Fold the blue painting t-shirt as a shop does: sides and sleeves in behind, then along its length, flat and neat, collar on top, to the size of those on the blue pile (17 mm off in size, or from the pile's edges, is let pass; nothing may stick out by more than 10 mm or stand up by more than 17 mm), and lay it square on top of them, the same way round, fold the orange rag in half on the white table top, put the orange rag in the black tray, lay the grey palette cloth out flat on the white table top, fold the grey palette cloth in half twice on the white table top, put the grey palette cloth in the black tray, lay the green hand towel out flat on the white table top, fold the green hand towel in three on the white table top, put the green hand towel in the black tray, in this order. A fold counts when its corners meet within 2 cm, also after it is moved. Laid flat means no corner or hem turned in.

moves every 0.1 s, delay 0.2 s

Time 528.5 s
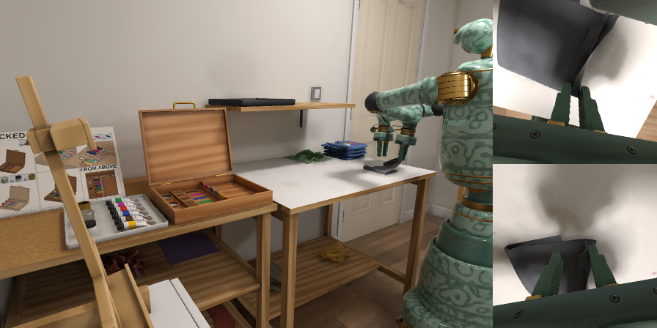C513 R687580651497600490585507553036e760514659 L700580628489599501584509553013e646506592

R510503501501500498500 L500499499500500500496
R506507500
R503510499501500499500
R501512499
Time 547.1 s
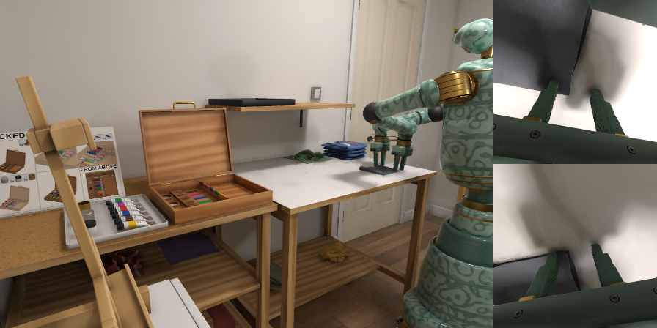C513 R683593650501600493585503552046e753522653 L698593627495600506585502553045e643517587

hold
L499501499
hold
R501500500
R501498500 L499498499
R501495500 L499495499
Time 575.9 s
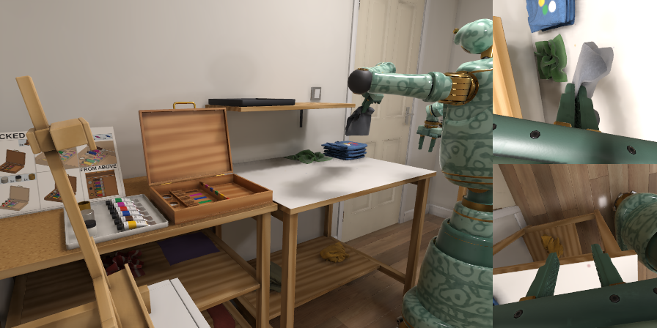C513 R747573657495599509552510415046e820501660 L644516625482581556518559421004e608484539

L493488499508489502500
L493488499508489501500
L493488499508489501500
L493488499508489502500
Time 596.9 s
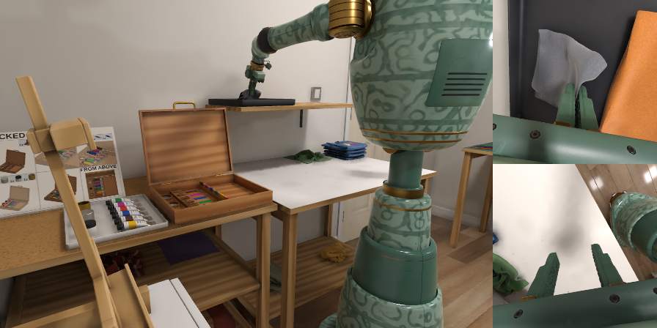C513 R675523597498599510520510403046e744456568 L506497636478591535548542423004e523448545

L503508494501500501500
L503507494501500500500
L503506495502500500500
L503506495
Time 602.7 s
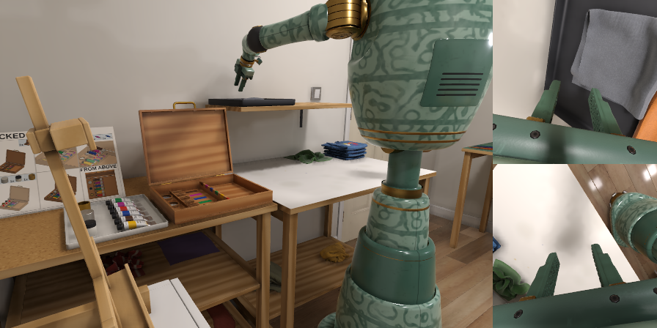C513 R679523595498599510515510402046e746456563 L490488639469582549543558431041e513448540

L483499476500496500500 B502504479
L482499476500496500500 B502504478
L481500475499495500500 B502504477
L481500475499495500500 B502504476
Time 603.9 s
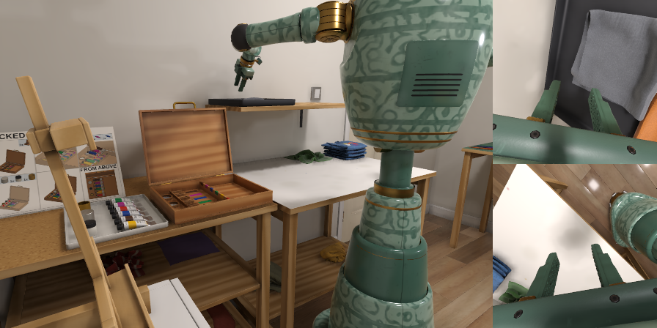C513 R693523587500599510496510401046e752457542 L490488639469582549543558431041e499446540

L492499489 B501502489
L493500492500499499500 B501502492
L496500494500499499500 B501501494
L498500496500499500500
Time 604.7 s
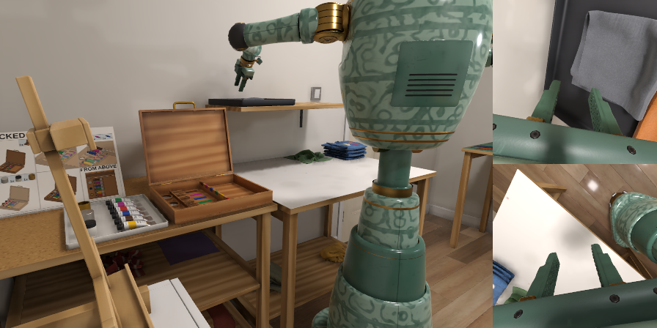C513 R696523584501599510492510401046e753457536 L491488639470582549543558431041e496445541

L497505504499500500460
L494510509499500499500
L492512512499500499500
L492512512499500499500
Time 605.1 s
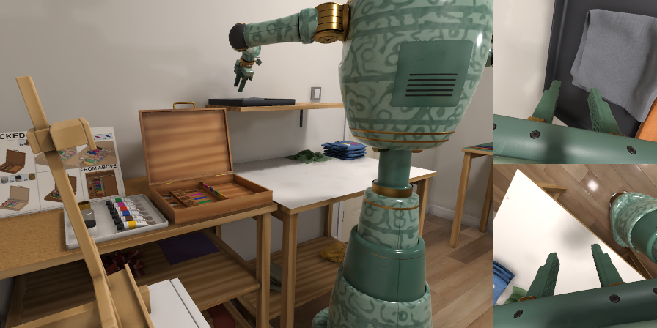C513 R696523584501599510492510401046e753457536 L490490640470582548543557430024e497445541

L492511511498500499500
L492511511
L492511511499500500500
L493511510499500500500
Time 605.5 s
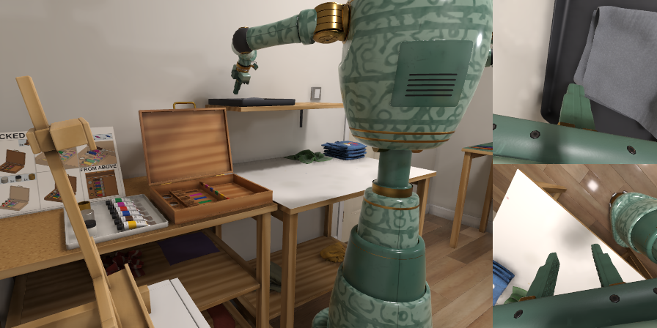C513 R695523584501599510492510401046e753457536 L486495646472584546544554429000e500447547

L496507506
hold
hold
hold
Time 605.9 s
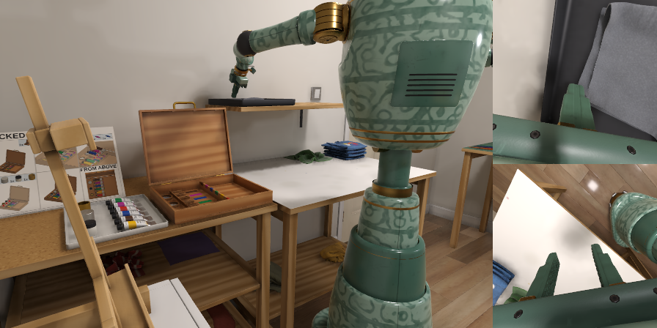C513 R696523584501599510492510401046e753457536 L484499649472585545544553428000e504449552

hold
L499503502
L499507504
L500509504
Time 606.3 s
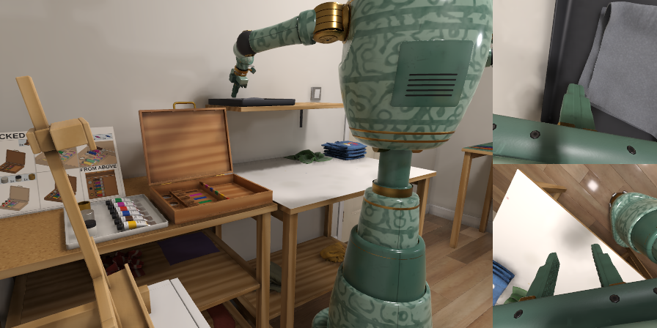C513 R696523584501599510492510401046e753457536 L484499649472585545544553428000e503449552

L501508504
L500507502
L500505500
L500504500
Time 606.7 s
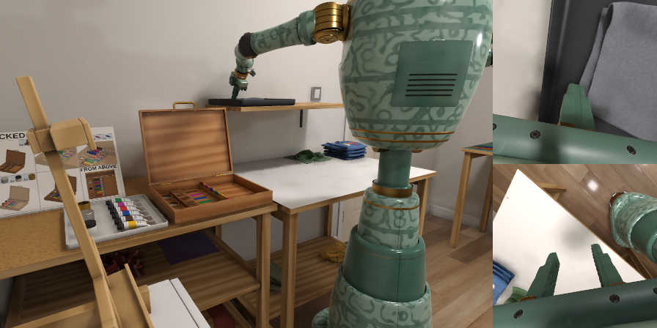C513 R696523584501599510492510401046e753457536 L484503651472585545544553428000e505451554

L500503500
L500503499
L500503499
hold
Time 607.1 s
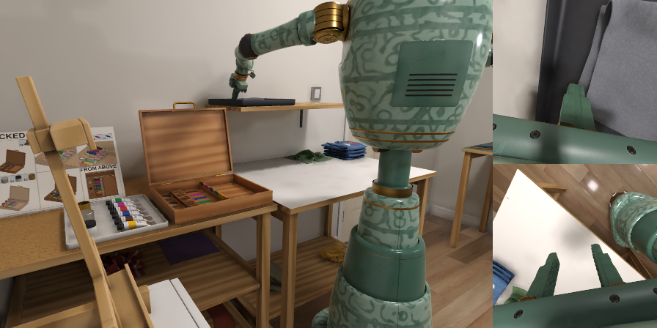C513 R696523584501599510492510401046e753457536 L483505651472585545544553428000e506451555

hold
L499501499
L499502499
L498502498
hold
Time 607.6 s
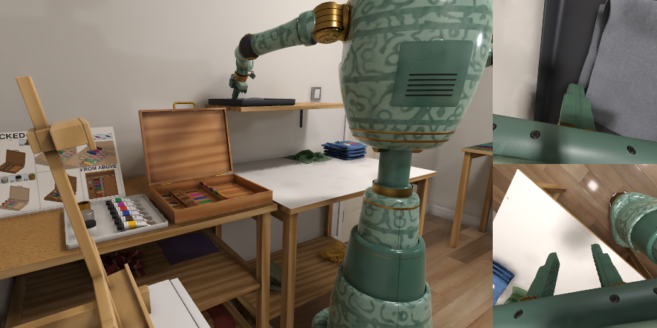C513 R696523584501599510492510401046e753457536 L483505651472585545544553428000e506452554

L497501498
L497501497
L497502497
L497502497
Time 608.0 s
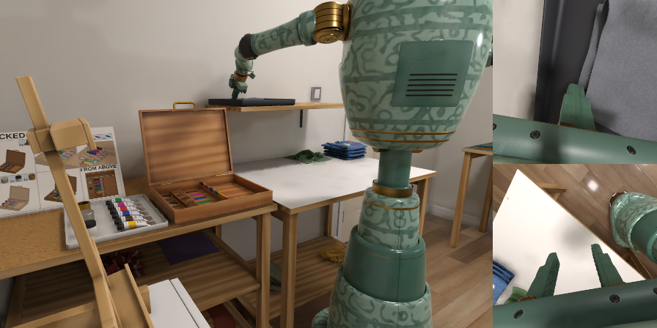C513 R696523584501599510492510401046e753457536 L483505650472584545544554428000e505452554

L497501497
L497501498
L497502498
hold
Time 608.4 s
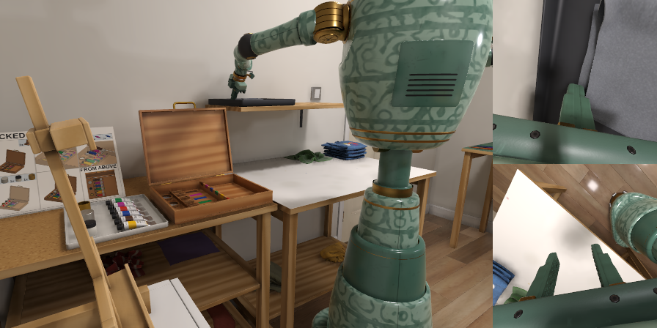C513 R696523584501599510492510401046e753457536 L482505650472584546544554428000e504452553

hold
hold
L499500500
L499498500
L499496500
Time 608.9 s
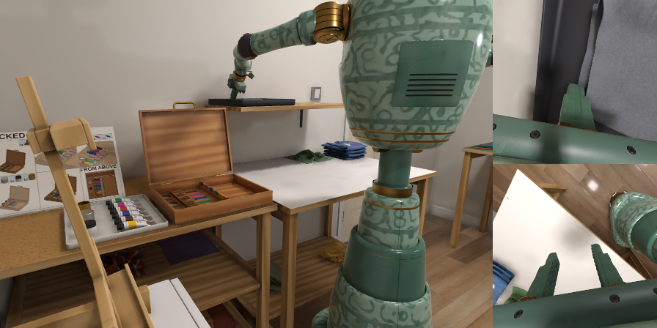C513 R696523584501599510492510401046e753457536 L482505649472584546544554428000e504452553

L500495499
L502495497
L503496494
L504496493
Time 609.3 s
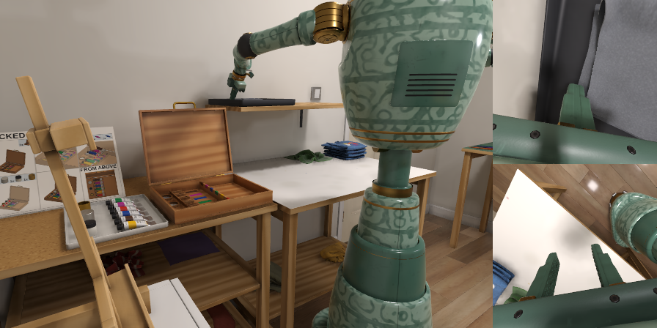C513 R695523584501599510492510401046e753457536 L481504649472585545544553428000e504451553

L504497493
L504497494
L504497494
hold
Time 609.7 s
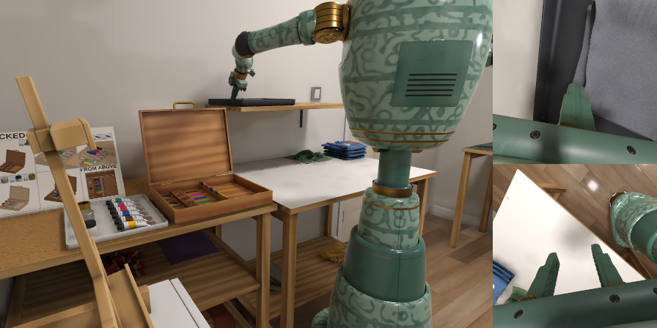C513 R696523584501599510492510401046e753457536 L483503647472585545544553428000e502450550

hold
L500499500500500499500
hold
hold
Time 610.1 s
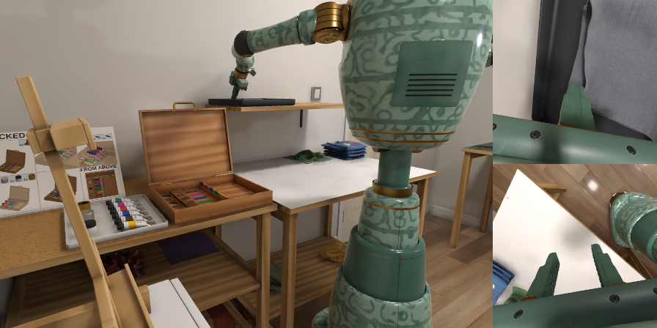C513 R696523584501599510492510401046e753457536 L484502645472585545544553428000e501450548

L504500496
L508500492
L510500490
L510500490
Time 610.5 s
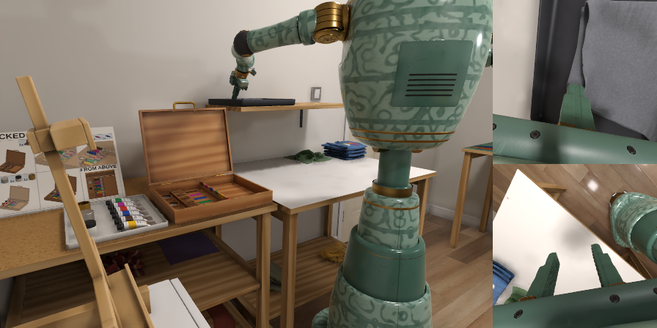C513 R696523584501599510492510401046e753457536 L485502645472585545545553428000e501450548

L508502490
L507503491
L507504492
L506504492
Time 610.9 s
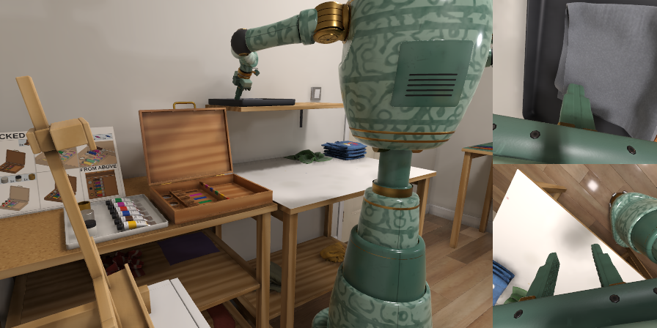C513 R696523584501599510492510401046e753457536 L489502640472585545545553428000e498449544

L503503495
L500502498
L499502500
L499502500
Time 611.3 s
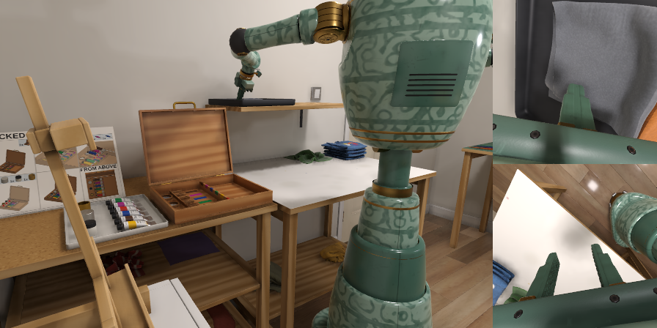C513 R696523584501599510492510401046e753457536 L491504638472585545545553428000e497449542

hold
hold
L500499500
hold
hold
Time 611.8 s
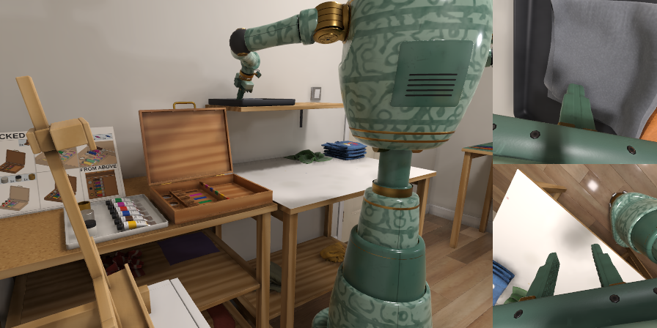C513 R696523584501599510492510401046e753457536 L490505638472585545545553428000e497449542

hold
L499500500
L498500501
L497500501
L497500501
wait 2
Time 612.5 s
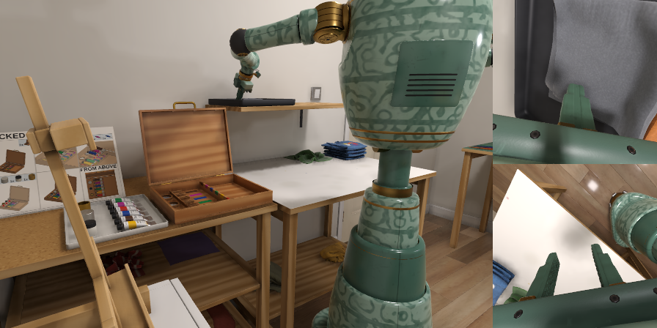C513 R696523584501599510492510401046e753457536 L490505639472585545545553428000e498450542

L500499500
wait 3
L499500500
L497500501
L497500501
L497500501
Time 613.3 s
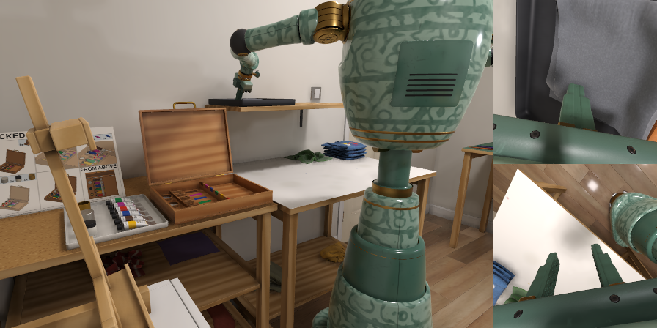C513 R696523584501599510492510401046e753457536 L489505639472585545545553428000e498450543

hold
hold
hold
L500497499
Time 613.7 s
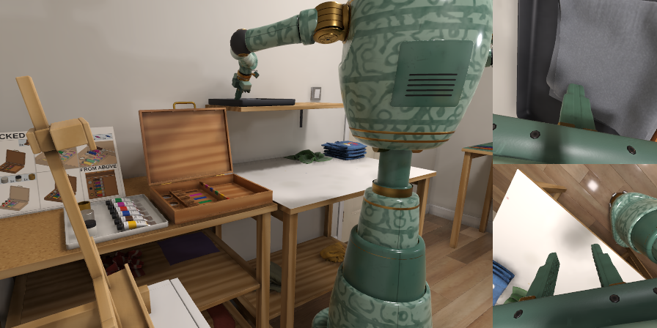C513 R696523584501599510492510401046e753457536 L488505640472585545545553428000e498450543

L500494499
L502492498
L504492497
L504492497
L504493497
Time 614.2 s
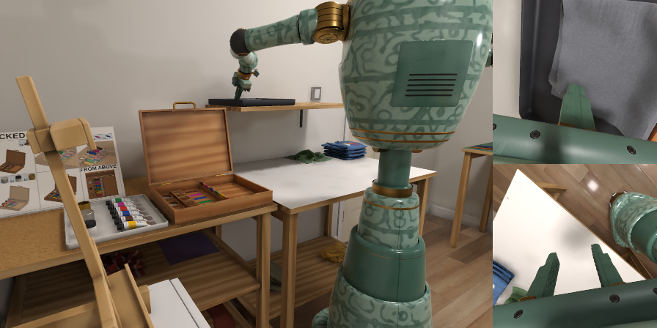C513 R696523584501599510492510401046e753457536 L488503639472585545545553428000e498449542

hold
L500498499
hold
hold
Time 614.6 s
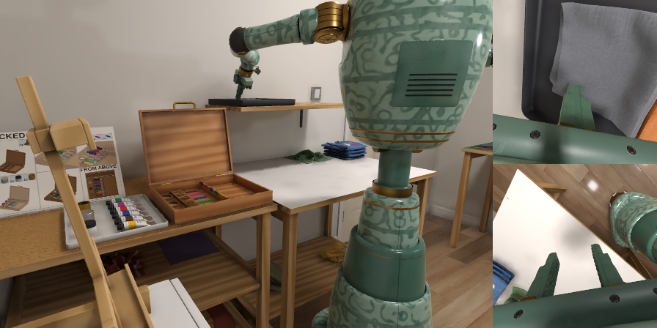C513 R696523584501599510492510401046e753457536 L490500638472585545545553428000e497448541

L500494508
L499489516499500500500
L499487520498500499500
L499488519
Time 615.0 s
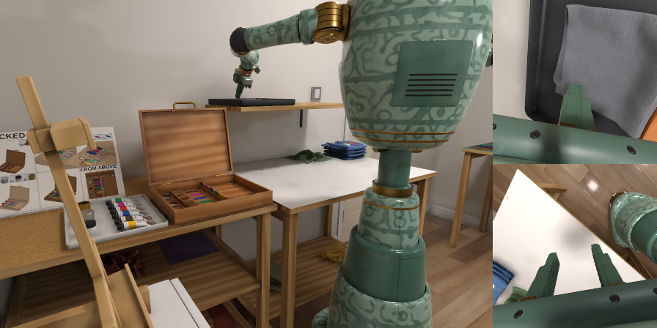C513 R695523584501599510492510401046e753457536 L489499640472585545545553428000e498448543

L499487519e512495519
L498486519500500500500
L498486519499500500500
L499488518
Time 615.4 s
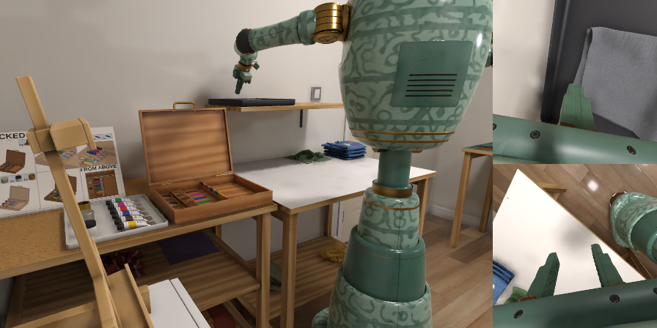C513 R696523584501599510492510401046e753457536 L489494649473586543545551427000e503448551

L500492512
hold
hold
hold
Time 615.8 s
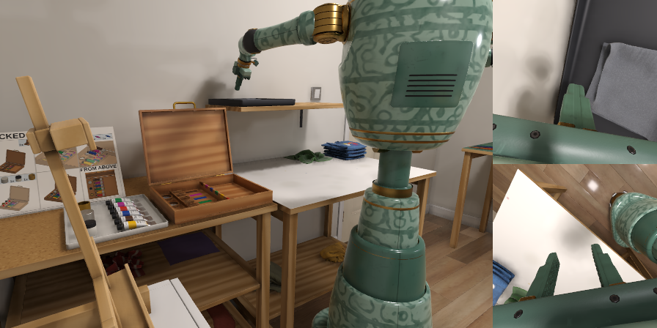C513 R696523585501599510492510401046e753457536 L488490655474587542546550426000e509446559

L493502494
L487503490
L484503488
L484504487
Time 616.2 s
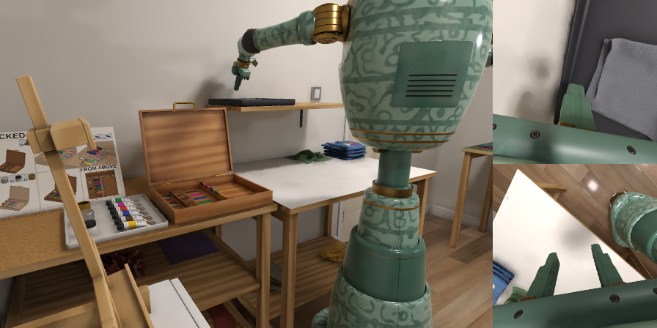C513 R696523584501599510492510401046e753457536 L486490653473586543545550426000e508446559

L484504487
L486503489
L491502493
hold
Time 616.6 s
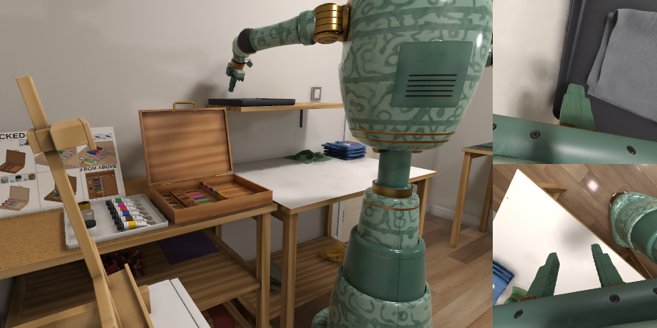C513 R696523584501599510492510401046e753457536 L479492648473586543545550427000e504447554

L500499499
hold
L500499498500500499500
L501501494502503494500
L503502489505506489500
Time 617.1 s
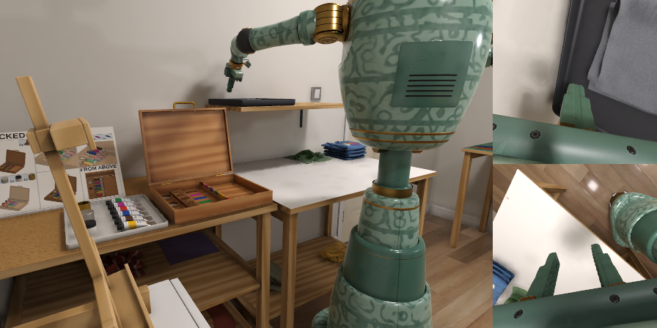C513 R696523584501599510492510401046e753457536 L478492647473586543545550426000e503447552

L503501486507508487500
L503500484507508487500
L504500484507508487500
L504500485507508487500
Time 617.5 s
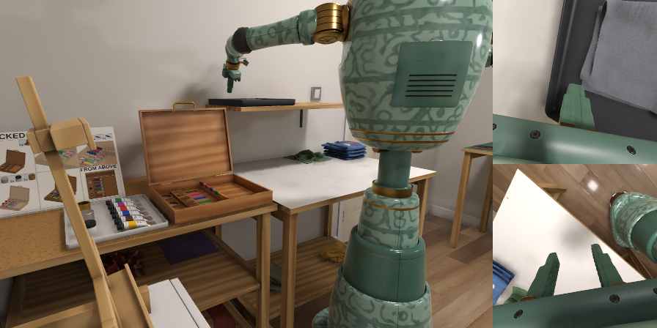C513 R695523584501599510492510401046e753457536 L479493643488586549546549426000e499447545

L504501485507508487500
L504500485507508487500
L503500485507508487500
L503499485507508487500
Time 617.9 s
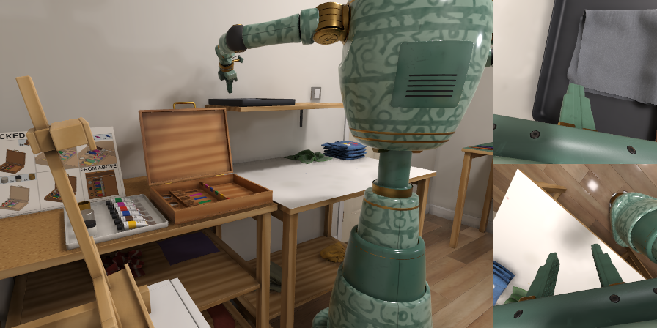C513 R696523584501599510492510401046e753457536 L481493637509581558547548426000e494447535

L503499484507508487500
L503498485506508488500
L502499491504505492500
hold
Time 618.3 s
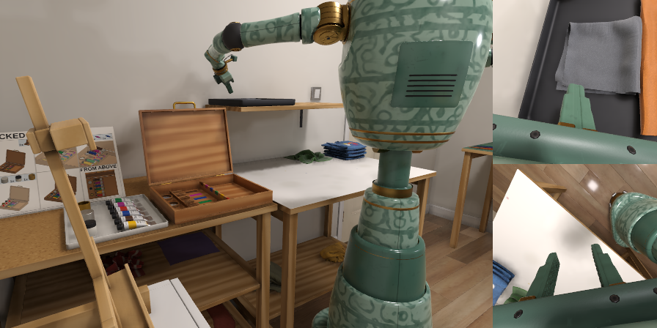C513 R696523584501599510492510401046e753457536 L482493631530570564547548426000e492447529

hold
hold
L499502506497497505500
L498504514494494510500
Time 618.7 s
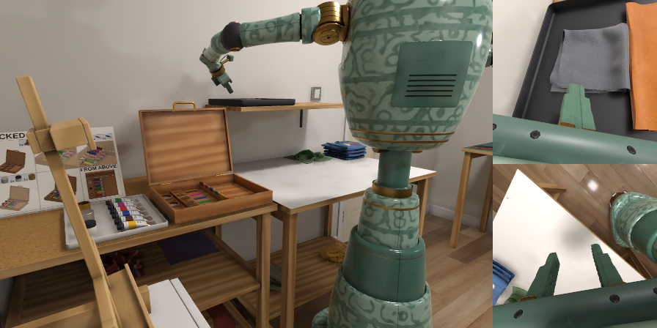C513 R696523584501599510492510401046e753457536 L482493629538566565547547425000e492447528

L499504518493492512500
L499503519493492513500
L498503518493492514500
L497502517494492513500
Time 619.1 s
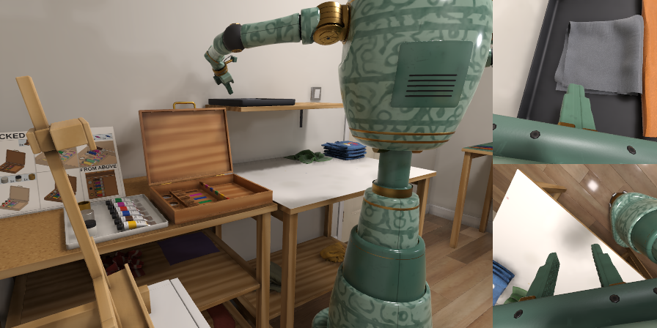C513 R695523584501599510492510401046e753457536 L482494633526574562547547425000e493448531

L497503517494492513500
L496503517493492513500
L497502517493492513500e514497526
L498502516493492513500
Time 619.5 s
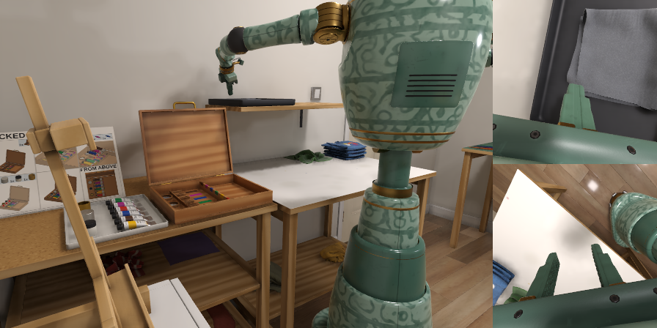C513 R695523584501599510492510401046e753457536 L481496641504583556546548426000e496449540

L498502516494492514500
L497503515494492513500
L497505512496495508500
L498509507499498504500
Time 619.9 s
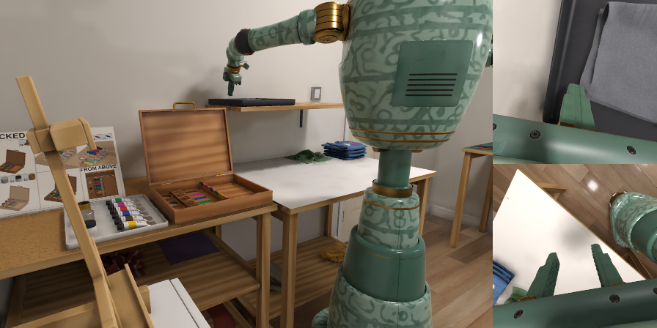C513 R696523584501599510492510401046e753457536 L479497648482587547546549426000e503448551

L498511504
L498511504501500501500
L499509503
L500507501501500500500
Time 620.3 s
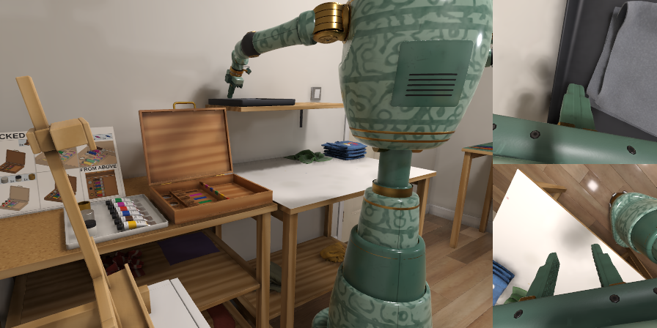C513 R696523584501599510492510401046e753457536 L478500652473586543545551427000e508449558

L500506500501500500500
L499506499
L500506500501500501500
L500505500
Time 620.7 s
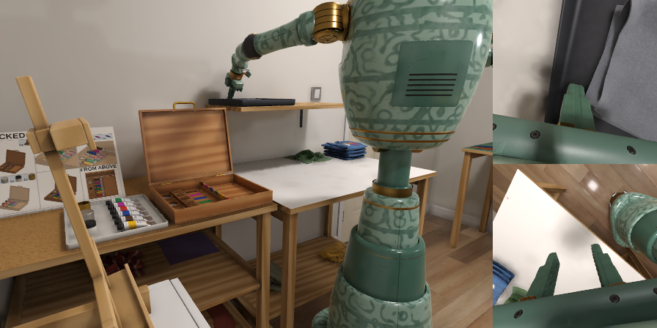C513 R696523584501599510492510401046e753457536 L478504653473586544545552427000e509451559

L500503500
hold
L500500499
hold
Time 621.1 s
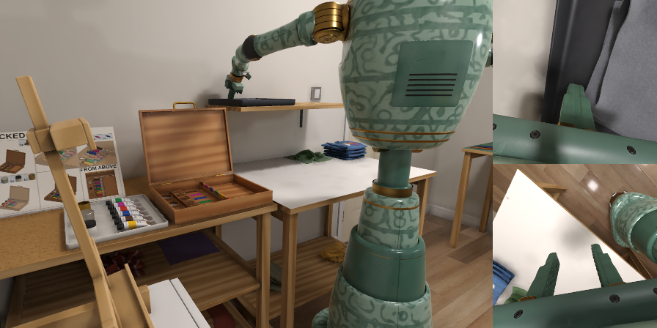C513 R696523584501599510492510401046e753457536 L478506653472585544545553428000e509452558

hold
L500500498
L501500497
L501500496
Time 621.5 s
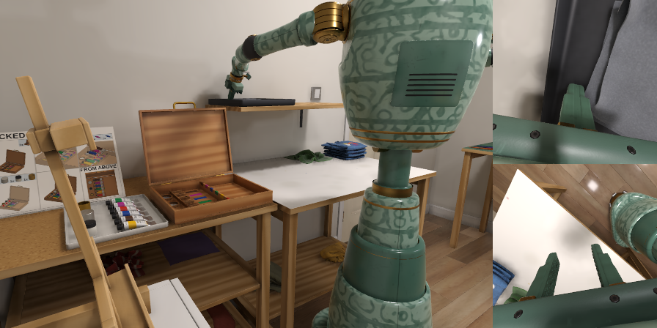C513 R696523584501599510492510401046e753457536 L478506653472585545545553428000e509452558

L501500496
L500500496
L500500496
hold
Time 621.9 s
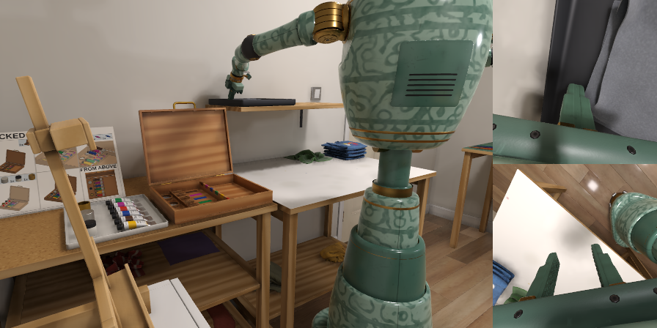C513 R696523584501599510492510401046e753457536 L478506652472585545545553428000e508452557

hold
hold
L500500498
L500500497
